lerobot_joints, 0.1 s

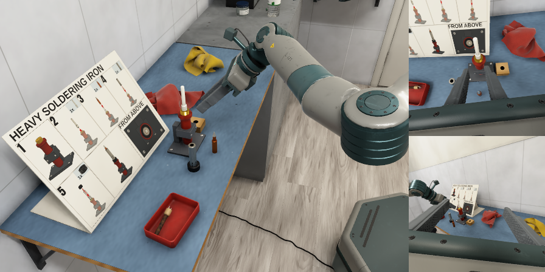R joints 54 45 -65 130 16 -30 -111, 601 -2 332, 60 80 -7, 75 -59 -29, 128. L joints 58 65 -64 111 39 -72 -113, 690 469 169, 63 22 -74, 32 -95 0, 36. Torso joints 762. Camera 225 1134 721, 45 -63 -64, -83 -55 -4
{"right_j1.pos": 54.5, "right_j2.pos": 45.3, "right_j3.pos": -64.9, "right_j4.pos": 130.4, "right_j5.pos": 15.5, "right_j6.pos": -29.9, "right_j7.pos": -110.8, "right_grip.pos": 100, "left_j1.pos": 58.4, "left_j2.pos": 65.2, "left_j3.pos": -64.1, "left_j4.pos": 110.8, "left_j5.pos": 38.8, "left_j6.pos": -72.3, "left_j7.pos": -113.2, "left_grip.pos": 28, "t1.pos": 762.1}

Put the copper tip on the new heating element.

{"right_j1.pos": 54.5, "right_j2.pos": 45.2, "right_j3.pos": -64.9, "right_j4.pos": 130.3, "right_j5.pos": 15.5, "right_j6.pos": -29.9, "right_j7.pos": -110.8, "right_grip.pos": 100, "left_j1.pos": 53.1, "left_j2.pos": 65.6, "left_j3.pos": -65.5, "left_j4.pos": 112.7, "left_j5.pos": 32.7, "left_j6.pos": -71.1, "left_j7.pos": -106.3, "left_grip.pos": 28, "t1.pos": 762.1}
